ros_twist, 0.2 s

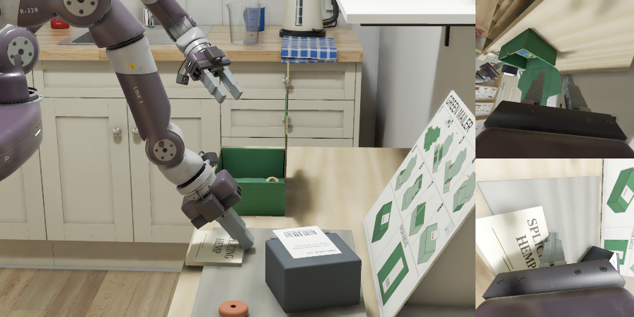R 568 -104 830, 60 9 -80, 80 -2 60, 0. L 496 435 966, 56 -55 -62, 70 72 0, 40. Base. Camera 647 -1384 1380, -7 95 -30, 100 7 -1

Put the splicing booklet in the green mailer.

right_twist: {linear: {x: -0.139, y: -0.003, z: 0.007}, angular: {x: 0.07, y: -0.22, z: 0.00}}
right_gripper: {position: 0.000}
left_twist: {linear: {x: 0.000, y: 0.000, z: 0.000}, angular: {x: 0.00, y: 0.00, z: 0.00}}
left_gripper: {position: 0.040}
cmd_vel: {linear: {x: 0.000, y: 0.000}, angular: {z: 0.00}}
